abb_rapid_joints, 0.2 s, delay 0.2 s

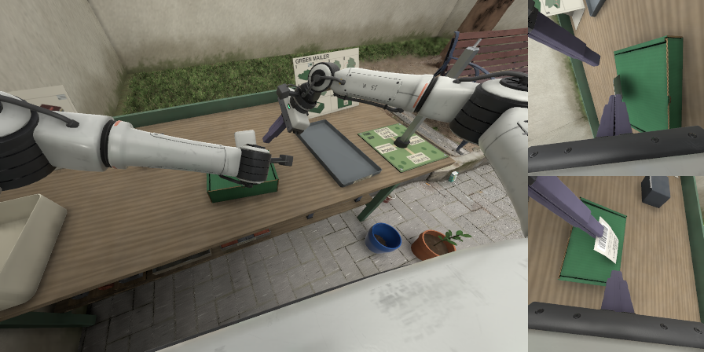R joints 88 43 -94 78 -76 55 -61, 622 -163 169, 29 45 -84, 95 -5 30, 0. L joints 96 -1 -114 93 -140 75 19, 571 -71 166, 79 -4 -62, -62 4 -79, 0. Torso joints 378. Base. Camera 145 -20 562, 62 -17 -77, -26 -96 0
T_ROB_R: MoveAbsJ [88.4,42.7,-93.9,78.1,-75.9,54.9,-61.0], vmax, fine, tool0;
T_ROB_R: g_MoveTo 0.0;
T_ROB_L: MoveAbsJ [96.0,-1.3,-113.7,93.3,-139.6,74.8,18.6], vmax, fine, tool0;
T_ROB_L: g_MoveTo 0.3;
Set_torso [377.9];
Set_base [0.0,0.0,0.0];

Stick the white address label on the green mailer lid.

T_ROB_R: MoveAbsJ [86.4,36.6,-94.5,73.5,-77.7,52.3,-59.6], vmax, fine, tool0;
T_ROB_L: MoveAbsJ [92.9,-2.2,-115.9,94.0,-143.0,75.7,22.1], vmax, fine, tool0;
T_ROB_L: g_MoveTo 1.0;
